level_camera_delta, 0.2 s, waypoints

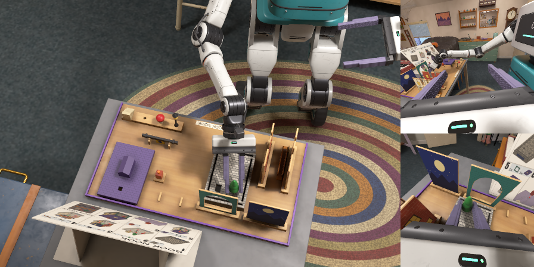R 75 1477 605, 1 67 -74, -100 0 -1, 31. L 413 1254 978, -98 21 1, -1 -7 100, 128. Base. Camera 1550, -2 88 48, 100 2 0

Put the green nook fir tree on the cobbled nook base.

R500506500500500500470
